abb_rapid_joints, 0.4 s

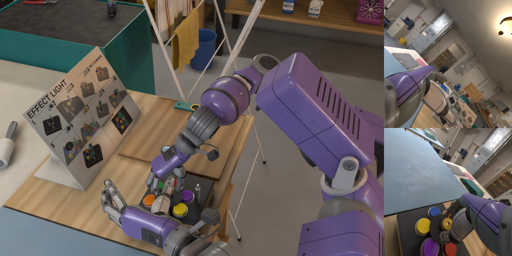R joints 141 29 -95 106 80 -62 47, 526 27 133, 0 -1 -100, 81 59 -1, 35, tips 15 22 124, 24 71 125, 6 72 125, -10 40 65. L joints 80 48 19 126 72 -81 97, 481 253 404, 47 -88 -8, -88 -47 -4, 96, tips 15 12 123, 21 -106 124, 4 -106 125, -13 -107 122. Torso joints 327. Base. Camera 210 722 986, 26 -72 -64, -94 -33 -1
T_ROB_R: MoveAbsJ [140.8,29.1,-95.1,106.4,79.8,-62.4,46.8], vmax, fine, tool0;
T_ROB_R: g_MoveTo 34.9;
T_ROB_R: Set_thumb [15.2,21.6,124.2];
T_ROB_R: Set_index [24.2,71.2,125.1];
T_ROB_R: Set_middle [6.4,71.6,124.9];
T_ROB_R: Set_ring [-9.7,39.8,65.3];
T_ROB_L: MoveAbsJ [79.7,47.6,18.9,126.0,72.1,-81.1,96.8], vmax, fine, tool0;
T_ROB_L: g_MoveTo 96.0;
T_ROB_L: Set_thumb [15.0,12.0,123.1];
T_ROB_L: Set_index [21.1,-105.6,124.2];
T_ROB_L: Set_middle [4.0,-106.2,125.3];
T_ROB_L: Set_ring [-12.6,-106.9,121.5];
Set_torso [326.8];
Set_base [0.0,0.0,0.0];

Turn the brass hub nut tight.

T_ROB_R: MoveAbsJ [132.2,30.2,-87.0,94.6,103.5,-60.1,-7.7], vmax, fine, tool0;
T_ROB_R: g_MoveTo 26.4;
T_ROB_R: Set_thumb [15.2,26.6,124.2];
T_ROB_R: Set_index [24.2,67.7,125.1];
T_ROB_R: Set_middle [6.3,67.8,124.9];
T_ROB_R: Set_ring [-9.8,40.0,64.9];
T_ROB_L: MoveAbsJ [79.4,47.5,19.1,126.2,72.0,-81.1,96.8], vmax, fine, tool0;
Set_torso [327.7];
Set_base [0.0,0.1,0.0];
